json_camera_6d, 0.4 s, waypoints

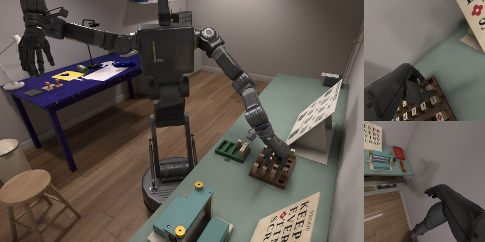R -491 -193 816, 4 85 52, 13 51 -85, 96, tips 15 -12 123, 21 106 124, 4 106 125, -13 107 122, -28 104 102. L 371 184 903, 4 85 52, -82 -27 50, 9, tips 15 -30 124, 15 -64 125, 7 -44 74, -10 -41 65, -21 -39 59. Base. Camera 722, -3 -85 -52
{"right": {"position": [-0.491, -0.193, 0.816], "rotation": [0.990, -0.100, 0.096, 0.134, 0.510, -0.849], "gripper": 0.096, "thumb": [0.015, -0.012, 0.123], "index": [0.021, 0.106, 0.124], "middle": [0.004, 0.106, 0.125], "ring": [-0.013, 0.107, 0.122], "little": [-0.028, 0.104, 0.102]}, "left": {"position": [0.371, 0.184, 0.903], "rotation": [-0.565, 0.446, -0.694, -0.824, -0.269, 0.498], "gripper": 0.009, "thumb": [0.015, -0.030, 0.124], "index": [0.015, -0.064, 0.125], "middle": [0.007, -0.044, 0.074], "ring": [-0.010, -0.041, 0.065], "little": [-0.021, -0.039, 0.059]}, "base": [0.000, 0.000, 0.000]}

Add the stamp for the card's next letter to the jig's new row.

{"right": {"position": [-0.491, -0.194, 0.816], "rotation": [0.990, -0.100, 0.096, 0.134, 0.510, -0.850], "gripper": 0.096, "thumb": [0.015, -0.012, 0.123], "index": [0.021, 0.106, 0.124], "middle": [0.004, 0.106, 0.125], "ring": [-0.013, 0.107, 0.122], "little": [-0.028, 0.104, 0.102]}, "left": {"position": [0.373, 0.205, 0.916], "rotation": [-0.565, 0.442, -0.697, -0.825, -0.274, 0.495], "gripper": 0.009, "thumb": [0.016, -0.030, 0.124], "index": [0.015, -0.064, 0.125], "middle": [0.007, -0.044, 0.074], "ring": [-0.010, -0.041, 0.066], "little": [-0.021, -0.039, 0.059]}, "base": [0.000, 0.000, 0.000]}
